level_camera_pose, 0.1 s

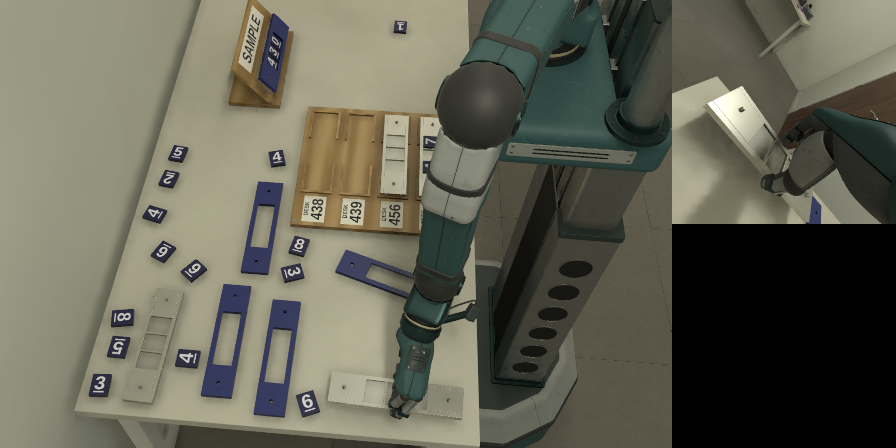R 105 1152 471, -27 96 4, -13 0 -99, 32, tips 16 13 124, 16 76 125, 6 44 69. Base. Camera 1989, 0 81 58, 100 0 0
R526788368473596504487500401032t500500500i500500500m500500500 B500500500

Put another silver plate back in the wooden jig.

R517785381473596507475500403018t500517498i502484497m500500497
